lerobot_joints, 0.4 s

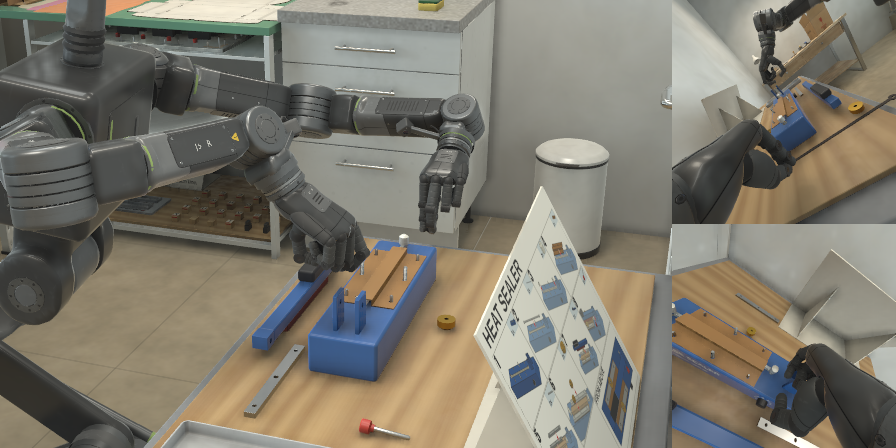R joints 126 60 -110 123 70 -70 79, 493 -225 135, -4 12 -99, 99 -16 -6, 12, tips 17 27 106, 18 66 107, 7 43 74, -10 41 64, -22 39 58. L joints 81 26 -57 49 120 -87 -82, 604 119 69, -7 -37 -93, 14 91 -38, 0, tips 13 -42 124, 23 -48 125, 6 -53 125, -10 -42 60, -22 -41 54. Torso joints 173. Base. Camera 735 -1506 753, -16 91 -39, 98 17 -1
{"right_j1.pos": 125.7, "right_j2.pos": 60.2, "right_j3.pos": -109.8, "right_j4.pos": 123.2, "right_j5.pos": 70.3, "right_j6.pos": -70.1, "right_j7.pos": 78.6, "right_grip.pos": 13, "right_thumb_x.pos": 17.1, "right_thumb_y.pos": 27.3, "right_thumb_z.pos": 106.3, "right_index_x.pos": 17.8, "right_index_y.pos": 66.4, "right_index_z.pos": 107.4, "right_middle_x.pos": 6.6, "right_middle_y.pos": 43.0, "right_middle_z.pos": 73.9, "right_ring_x.pos": -10.2, "right_ring_y.pos": 41.1, "right_ring_z.pos": 63.6, "right_little_x.pos": -21.9, "right_little_y.pos": 39.5, "right_little_z.pos": 58.3, "left_j1.pos": 80.8, "left_j2.pos": 26.2, "left_j3.pos": -57.3, "left_j4.pos": 48.9, "left_j5.pos": 119.9, "left_j6.pos": -86.8, "left_j7.pos": -81.5, "left_grip.pos": 0, "left_thumb_x.pos": 13.2, "left_thumb_y.pos": -41.8, "left_thumb_z.pos": 123.9, "left_index_x.pos": 23.3, "left_index_y.pos": -47.8, "left_index_z.pos": 124.8, "left_middle_x.pos": 6.0, "left_middle_y.pos": -52.7, "left_middle_z.pos": 124.8, "left_ring_x.pos": -10.2, "left_ring_y.pos": -41.6, "left_ring_z.pos": 60.2, "left_little_x.pos": -21.7, "left_little_y.pos": -40.5, "left_little_z.pos": 54.5, "t1.pos": 173.1, "forward.pos": 0.0, "left.pos": 0.0, "turn_left.pos": 0.0}

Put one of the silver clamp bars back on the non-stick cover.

{"right_j1.pos": 127.4, "right_j2.pos": 66.1, "right_j3.pos": -110.8, "right_j4.pos": 125.3, "right_j5.pos": 71.6, "right_j6.pos": -72.2, "right_j7.pos": 72.7, "right_grip.pos": 13, "right_thumb_x.pos": 16.9, "right_thumb_y.pos": 27.1, "right_thumb_z.pos": 106.4, "right_index_x.pos": 17.7, "right_index_y.pos": 65.8, "right_index_z.pos": 108.2, "right_middle_x.pos": 6.6, "right_middle_y.pos": 43.4, "right_middle_z.pos": 73.3, "right_ring_x.pos": -10.2, "right_ring_y.pos": 40.0, "right_ring_z.pos": 65.6, "right_little_x.pos": -20.8, "right_little_y.pos": 39.5, "right_little_z.pos": 59.5, "left_j1.pos": 80.7, "left_j2.pos": 26.1, "left_j3.pos": -57.4, "left_j4.pos": 48.7, "left_j5.pos": 119.9, "left_j6.pos": -86.8, "left_j7.pos": -81.7, "left_grip.pos": 0, "left_thumb_x.pos": 14.3, "left_thumb_y.pos": -45.7, "left_thumb_z.pos": 122.7, "left_index_x.pos": 23.8, "left_index_y.pos": -49.0, "left_index_z.pos": 124.9, "left_middle_x.pos": 5.9, "left_middle_y.pos": -51.8, "left_middle_z.pos": 124.0, "left_ring_x.pos": -10.3, "left_ring_y.pos": -41.5, "left_ring_z.pos": 59.4, "left_little_x.pos": -20.7, "left_little_y.pos": -40.6, "left_little_z.pos": 54.0, "t1.pos": 173.9, "forward.pos": 0.1, "left.pos": -0.1, "turn_left.pos": 0.0}
